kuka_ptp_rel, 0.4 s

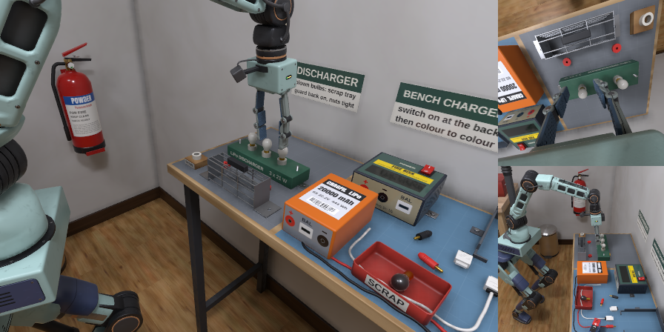R joints 18 28 33 83 -15 67 -6, 586 55 126, 11 4 -99, -37 93 0, 59. Torso joints 242. Base. Camera 271 -541 417, 34 80 -49, 92 -38 3

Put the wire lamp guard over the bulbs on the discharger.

PTP_REL {A1 13.88, A2 -17.94, A3 3.94, A4 25.50, A5 14.53, A6 -19.77, A7 -12.89}
GRIP(73.7)
